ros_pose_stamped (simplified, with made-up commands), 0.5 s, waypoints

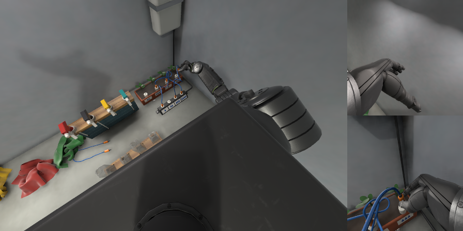R 607 -423 167, 47 54 -70, 75 -66 -1, 2, tips 10 28 104, 13 47 105, 6 38 53, -9 36 46, -19 36 42. L 435 280 710, 77 -56 -31, -60 -80 -3, 81, tips 13 10 103, 18 -89 104, 3 -89 105, -11 -90 102, -24 -88 86. Base. Head -34 66. Camera 103 -33 783, 34 -23 -91, -56 -83 0
right_pose: {position: {x: 0.6072, y: -0.4228, z: 0.1667}, orientation: {x: -0.841, y: -0.376, z: -0.353, w: 0.166}}
right_gripper: {position: 0.0023}
right_thumb: {thumb_x: 0.0100, thumb_y: 0.0278, thumb_z: 0.1038}
right_index: {index_x: 0.0135, index_y: 0.0471, index_z: 0.1054}
right_middle: {middle_x: 0.0057, middle_y: 0.0383, middle_z: 0.0526}
right_ring: {ring_x: -0.0087, ring_y: 0.0361, ring_z: 0.0464}
right_little: {little_x: -0.0186, little_y: 0.0356, little_z: 0.0425}
left_pose: {position: {x: 0.4350, y: 0.2805, z: 0.7099}, orientation: {x: 0.764, y: -0.263, z: 0.563, w: 0.172}}
left_gripper: {position: 0.0806}
left_thumb: {thumb_x: 0.0126, thumb_y: 0.0103, thumb_z: 0.1033}
left_index: {index_x: 0.0177, index_y: -0.0890, index_z: 0.1043}
left_middle: {middle_x: 0.0033, middle_y: -0.0895, middle_z: 0.1053}
left_ring: {ring_x: -0.0106, ring_y: -0.0901, ring_z: 0.1021}
left_little: {little_x: -0.0237, little_y: -0.0879, little_z: 0.0857}
base: {forward: 0.0000, left: 0.0000, turn_left: 0.000}
head: {pan: -0.593, tilt: 1.148}

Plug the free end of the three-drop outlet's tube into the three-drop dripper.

right_pose: {position: {x: 0.6279, y: -0.4227, z: 0.1304}, orientation: {x: -0.841, y: -0.374, z: -0.356, w: 0.162}}
right_gripper: {position: 0.0000}
right_thumb: {thumb_x: 0.0179, thumb_y: 0.0548, thumb_z: 0.0908}
right_index: {index_x: 0.0194, index_y: 0.0204, index_z: 0.0905}
right_middle: {middle_x: 0.0057, middle_y: 0.0383, middle_z: 0.0525}
right_ring: {ring_x: -0.0088, ring_y: 0.0361, ring_z: 0.0461}
right_little: {little_x: -0.0183, little_y: 0.0357, little_z: 0.0426}
left_pose: {position: {x: 0.4347, y: 0.2806, z: 0.7098}, orientation: {x: 0.764, y: -0.263, z: 0.563, w: 0.172}}
base: {forward: 0.0002, left: 0.0000, turn_left: 0.000}
